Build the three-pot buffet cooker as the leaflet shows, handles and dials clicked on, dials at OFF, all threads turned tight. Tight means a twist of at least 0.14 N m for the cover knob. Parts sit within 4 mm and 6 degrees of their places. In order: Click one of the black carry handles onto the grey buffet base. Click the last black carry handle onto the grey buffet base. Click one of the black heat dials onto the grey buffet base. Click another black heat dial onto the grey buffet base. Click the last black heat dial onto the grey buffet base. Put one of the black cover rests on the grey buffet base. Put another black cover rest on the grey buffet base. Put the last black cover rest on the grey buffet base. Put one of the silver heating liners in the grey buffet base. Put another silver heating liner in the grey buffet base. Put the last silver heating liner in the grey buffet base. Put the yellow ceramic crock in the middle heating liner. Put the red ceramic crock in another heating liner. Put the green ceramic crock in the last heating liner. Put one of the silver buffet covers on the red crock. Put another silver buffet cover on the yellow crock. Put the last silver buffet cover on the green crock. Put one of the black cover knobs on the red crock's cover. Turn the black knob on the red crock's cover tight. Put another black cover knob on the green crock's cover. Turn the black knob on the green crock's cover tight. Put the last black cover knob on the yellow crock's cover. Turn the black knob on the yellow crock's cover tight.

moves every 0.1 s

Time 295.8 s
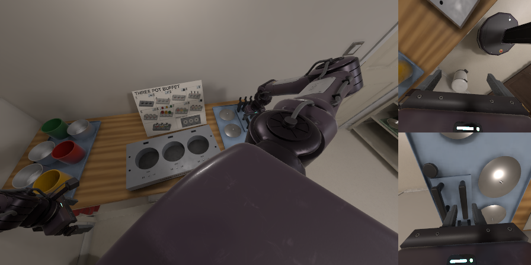C555 R584671394496598521401499484034e589550324 L397638253500600500576500435110e388531189 E451555

R501513498
R500509498
R500506498
hold
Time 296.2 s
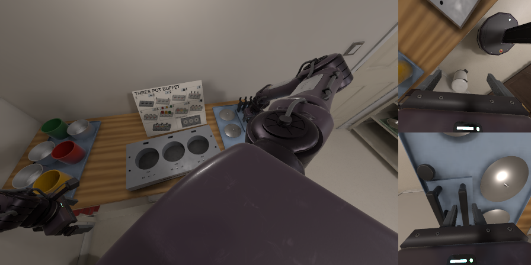C555 R584676394496598521401500484034e586551328 L397638253500600500576500435110e388531189 E451555

hold
hold
R500499499500500500466
hold
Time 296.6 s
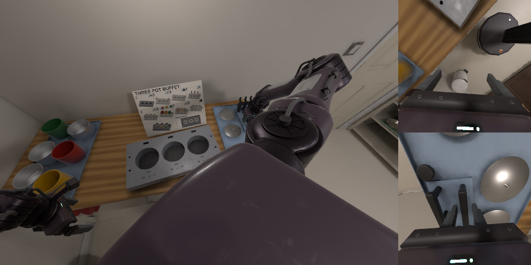C555 R584676394496598520401500484034e585551328 L397638253500600500576500435110e388531189 E451555

hold
hold
hold
hold
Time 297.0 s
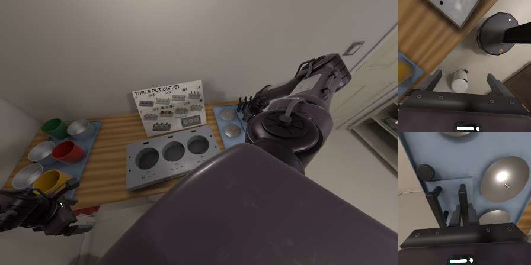C555 R584676394496598520401500484015e585551328 L397638253500600500576500435110e388531189 E451555

hold
hold
R500494498
R500487498
R500480498e508492493 Le500501502
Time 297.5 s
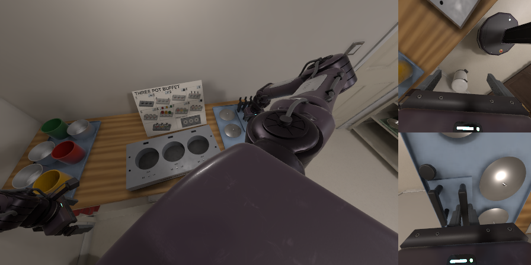C556 R584673394496598521401499484015e587550326 L397638253500600500576500435110e388531189 E451555

R500475499
R501477498
R499482499
R500489499
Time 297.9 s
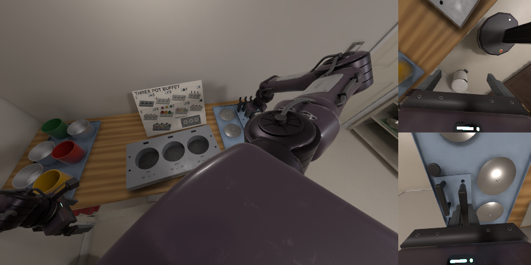C555 R584664394496598521401499484015e591546322 L397638253500600500576500435110e388531189 E451555

hold
hold
hold
hold
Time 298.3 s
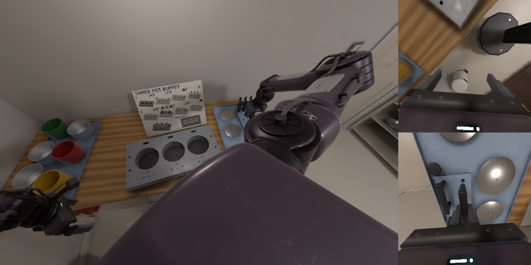C555 R584664394496598520401500484015e592546321 L397638253500600500576500435110e388531189 E451555

R491497492
R481495485
R469493477
R460492471500499500500
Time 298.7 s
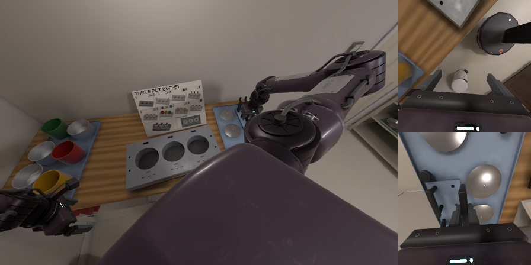C555 R573662387496598521401500483015e594545318 L397638253500600500576500435110e388531189 E451555

R452491467e506499492
R448490465500499500500e504500494
R447490465500498500500e500501500
R447490466e496504506
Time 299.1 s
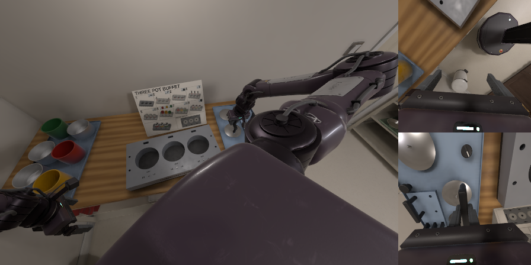C555 R550657372496598521402500481015e596544316 L397638253500600500576500435110e388531189 E451555

R445490467500499500500e492507512
R445491467500498500500
R445492468
R445493468499499500500
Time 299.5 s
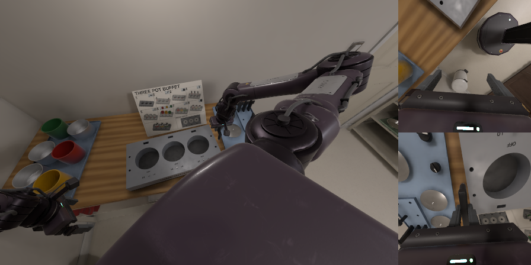C555 R525654358496598521402500479015e591547322 L397638253500600500576500435110e388531189 E451555

R444494470
R443495471500499500500
R443496472500498500500
R442496472e441513533
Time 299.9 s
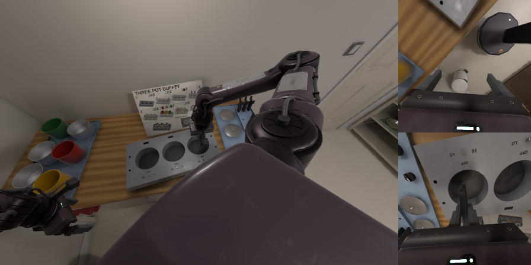C555 R500652346495598520403500477015e574553337 L397638253500600500576500435110e388531189 E451555

R442495473500499500500
R442495474
R441495474500499500500
R441494475500498500500e428502508
